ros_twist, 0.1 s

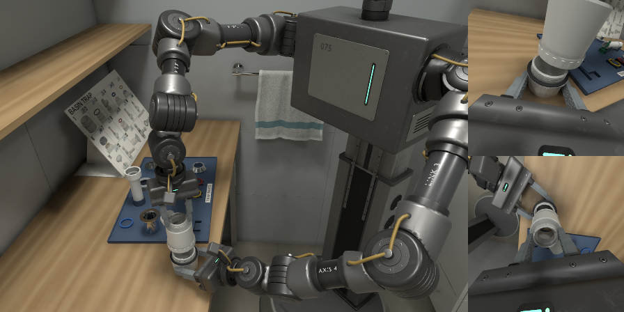R 578 -87 151, -1 0 -100, 97 -26 -1, 46. L 578 -58 21, 38 -87 -32, -92 -40 0, 65. Base. Camera 815 502 729, -48 -69 -54, -81 58 -2

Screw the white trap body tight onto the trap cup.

right_twist: {linear: {x: 0.012, y: 0.042, z: -0.017}, angular: {x: 0.00, y: 0.00, z: 0.00}}
right_gripper: {position: 0.036}
left_twist: {linear: {x: 0.000, y: 0.000, z: 0.000}, angular: {x: 0.00, y: 0.00, z: 0.00}}
left_gripper: {position: 0.055}
cmd_vel: {linear: {x: 0.000, y: 0.000}, angular: {z: 0.00}}
